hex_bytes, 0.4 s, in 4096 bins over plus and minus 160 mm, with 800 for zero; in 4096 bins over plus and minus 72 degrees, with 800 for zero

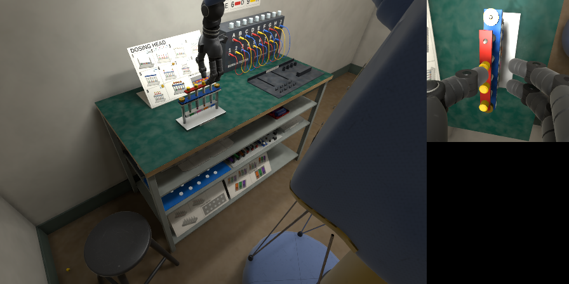R -27 452 880, -9 99 13, 61 16 -78, 24, tips 0 -24 177, 15 22 178, -15 23 178. Base. Camera 1474, 0 68 73, 100 1 0

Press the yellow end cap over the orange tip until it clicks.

7F0817826800800800D67800800800800800800800800800800800800
